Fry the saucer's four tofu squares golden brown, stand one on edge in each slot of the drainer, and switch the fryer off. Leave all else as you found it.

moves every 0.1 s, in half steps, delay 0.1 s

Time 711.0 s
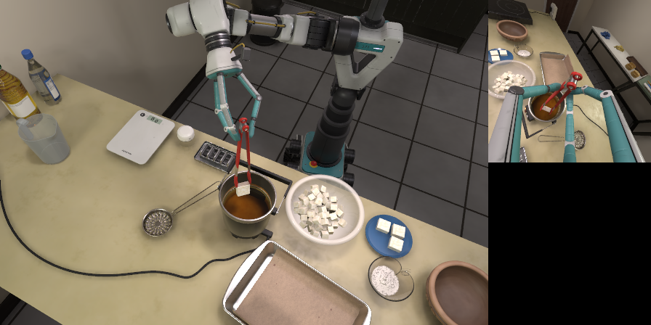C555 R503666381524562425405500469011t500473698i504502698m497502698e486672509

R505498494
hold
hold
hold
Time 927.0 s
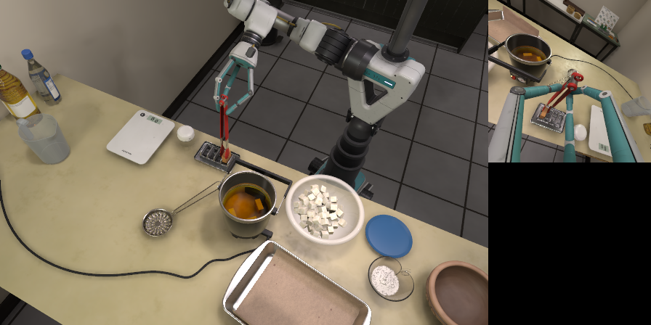C555 R490699433461559429412500548008t500477698i503501698m497502699e506689565

R503512500
hold
R503500500
hold
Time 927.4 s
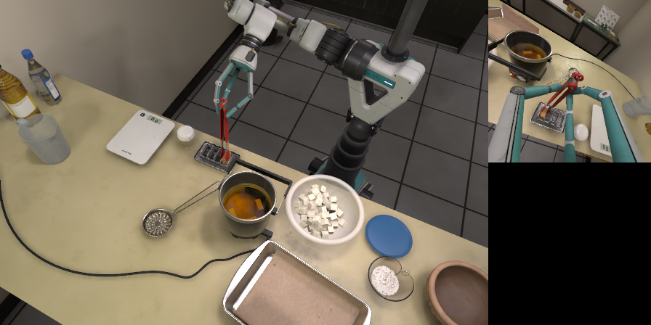C555 R490701433461559429412500548008t500477698i503501698m497502699e506690566

hold
Rt500521494i473485486m529483484
Rt500517495i476487488m526485486
Rt500515496i479488490m523487488
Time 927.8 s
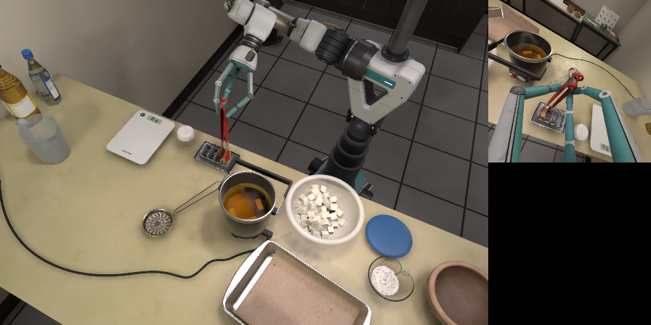C555 R490701433461559429412500548008t500476698i504502698m497502699e506690566

Rt500513497i481490491m521488490
Rt500512497i482490492m520489490
Rt500512497i483491492m519489491
Ri484491493m518490492
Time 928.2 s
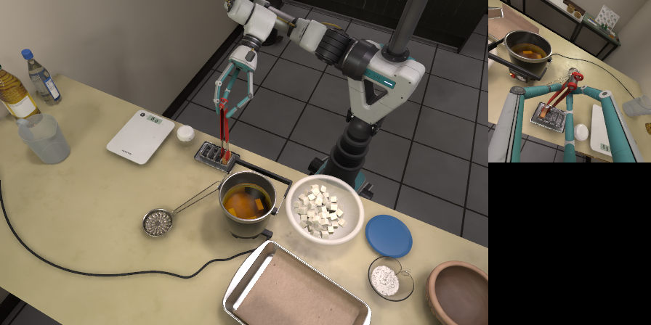C555 R490701433461559429412500548009t500476698i504502698m497502699e506690566

Rt500511498i484492493
R506494500i485492493m517490492
R506490500t500511497
R504480498
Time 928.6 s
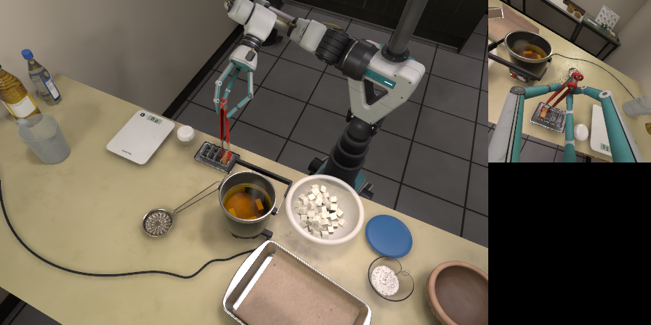C555 R490700433461559429412500548010t500474699i504502699m496502700e506690566

R504468498m517490492
R507450493500496500500e500480494
R509434487500494500500t500511497
R513416474500488500500m516490492
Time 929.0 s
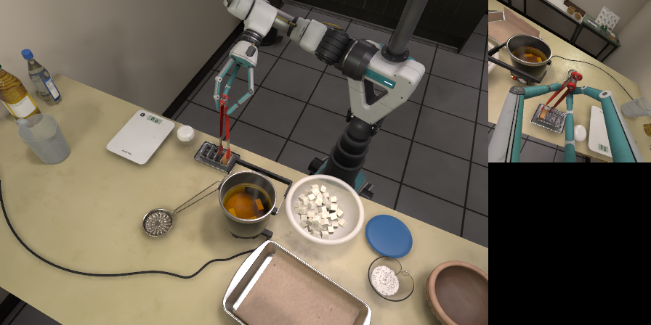C555 R490693432462559429412500547010t500474699i504502699m496502700e506686564

R517404464500482500500
R522392449499476501500
R525388439499472501500
R532394429499468501500e491440441
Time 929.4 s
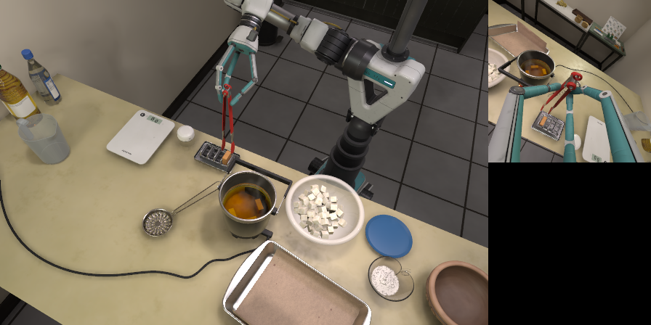C555 R494674423473559424406500533010t500474699i504502699m496502700e503676555

R536406419500464500500
R539426409497462500500
R543444402497460500500
R546466393497460500500
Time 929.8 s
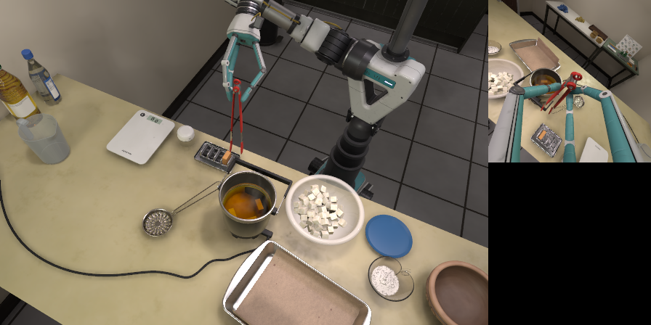C555 R501663409489559420401500514010t500474699i504502699m496502700e502666541

R550482386499458501500e487482407
R551496384499458501500i486492494e488488403
R548502387499460499500e491494403
R543502402499466499500e493502410
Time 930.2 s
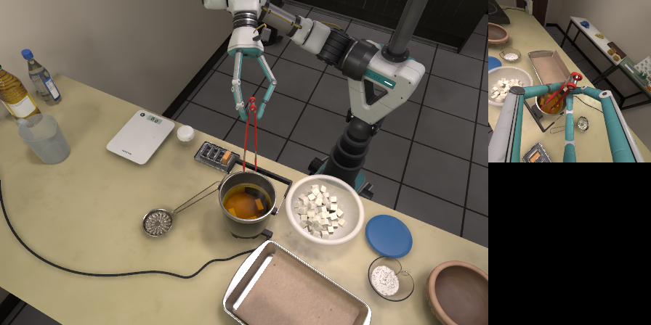C555 R510662389509559420401500489011t500474699i504502699m496502700e500663524

R537502420497472500500
R528500442497480500500
R519500464497486500500
R513498482
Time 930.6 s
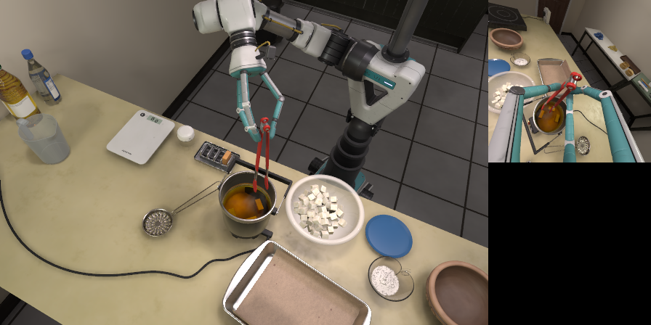C555 R515662377521559422403500475011t500474699i504502699m496502700e500663512

hold
hold
hold
R503498500
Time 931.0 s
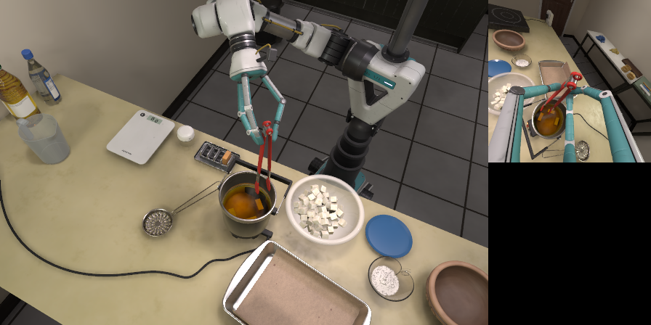C555 R516662376522558422404500474011t500474699i504502699m496502700e500663511

hold
R503500500
R504504501
R504514501
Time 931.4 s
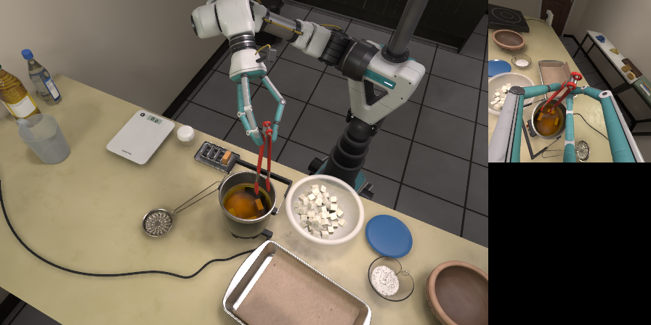C555 R516663376522558422404500474011t500474699i504502699m496502700e500663511

R506528503
R506542503
R506558503
R506568500
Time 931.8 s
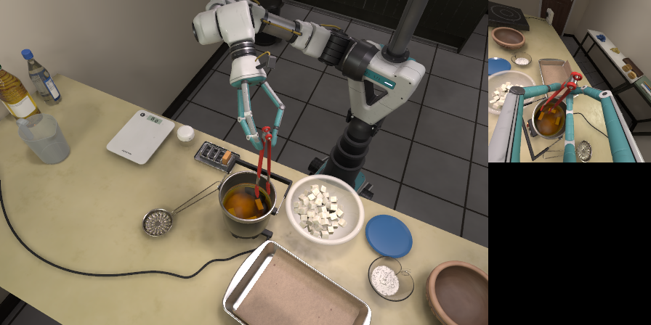C555 R516670376521558422404500474011t500474699i504502699m496502700e498667513

R506576500500498500500
R504572501e488534522
R504568501
R506556503
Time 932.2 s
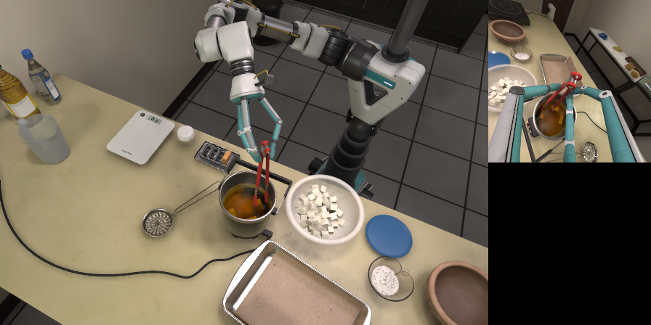C555 R516683376522558422404500473011t500474699i504502699m496502700e496672516

R504548501
R503534500
R504526501
R504514501
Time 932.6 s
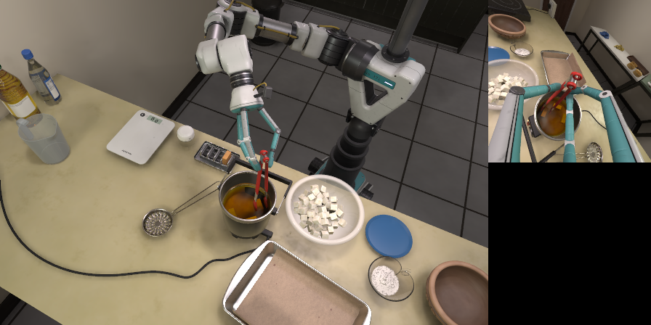C555 R516690376522558422404500473011t500474699i504502699m496502700e495676518

R504508501
hold
hold
hold
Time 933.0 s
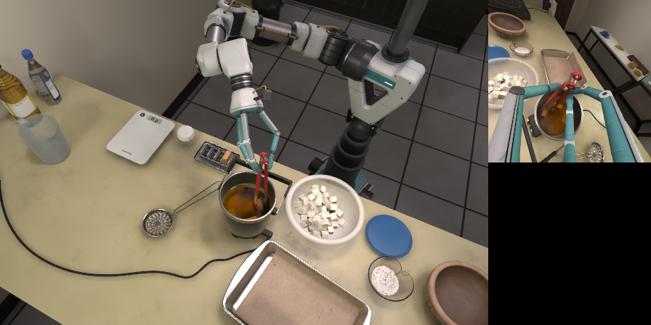C555 R516692377522558422404500473011t500474699i504502699m496502700e495676518

hold
Rt500519495i477487489m525486487
Rt500527491i468482481m534480479
Rt500527491i467482481
